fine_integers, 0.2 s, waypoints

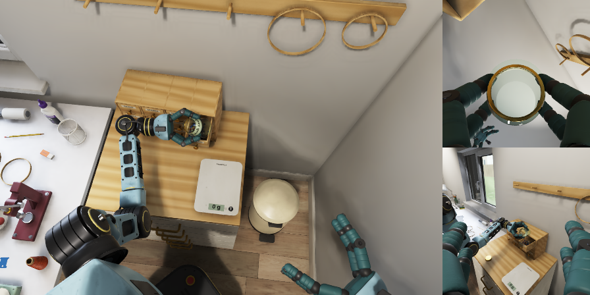R 410 -67 575, -1 100 -7, 100 1 4, 112, tips 19 -66 131, 19 66 131, -19 66 131, -19 -66 131. L 466 405 299, 78 -63 2, 49 62 61, 43, tips 19 29 130, 19 -30 131, -19 -34 131, -19 33 131. Camera 233 -17 1136, 27 34 -90, 78 -62 0
41040,-6670,57510,-12349,-12942,-11960,11170,1858,-6583,13116,1857,6568,13122,-1857,6568,13122,-1857,-6568,13122,46607,40513,29908,9604,12153,-142,4335,1904,2948,13040,1857,-3007,13067,-1857,-3380,13077,-1857,3263,13087

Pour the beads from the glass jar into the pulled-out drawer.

41047,-6681,57508,-12346,-12944,-11973,11170,1858,-6583,13117,1857,6567,13123,-1857,6567,13123,-1857,-6567,13123,44626,40322,28403,11646,11718,870,2856,1879,1303,12642,1857,-400,12268,-1857,-672,12376,-1857,598,12383
